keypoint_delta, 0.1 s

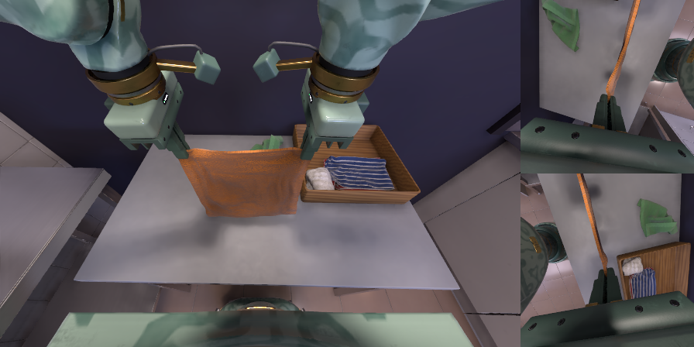R 84 221 224, -5 99 11, 0 -11 99, 3. L -142 221 226, 2 99 15, 0 15 -99, 3. Base. Head 0 52. Camera 1338, 0 79 62, 100 0 0

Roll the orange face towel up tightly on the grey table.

R500504470500499493500502484 L501504468498499496498502487 B500500500 E501500
